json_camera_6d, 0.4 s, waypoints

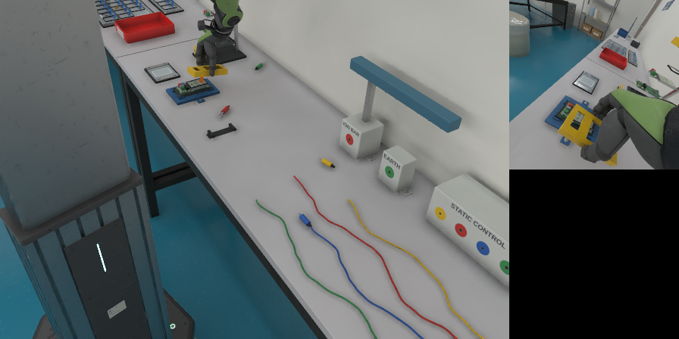R -148 -315 1537, -6 88 48, -48 -44 76, 52, tips 15 13 124, 24 80 125, 6 80 125, -10 42 56. Base. Camera 1635, 0 -77 -64
{"arm": {"position": [-0.148, -0.315, 1.537], "rotation": [-0.873, 0.189, -0.449, -0.484, -0.441, 0.756], "gripper": 0.052, "thumb": [0.015, 0.013, 0.124], "index": [0.024, 0.080, 0.125], "middle": [0.006, 0.080, 0.125], "ring": [-0.010, 0.042, 0.056]}, "base": [0.000, 0.000, 0.000]}

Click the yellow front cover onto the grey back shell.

{"arm": {"position": [-0.147, -0.315, 1.537], "rotation": [-0.873, 0.189, -0.449, -0.484, -0.442, 0.756], "gripper": 0.038, "thumb": [0.017, 0.039, 0.119], "index": [0.023, 0.066, 0.123], "middle": [0.005, 0.066, 0.122], "ring": [-0.010, 0.043, 0.056]}, "base": [0.000, 0.000, 0.103]}
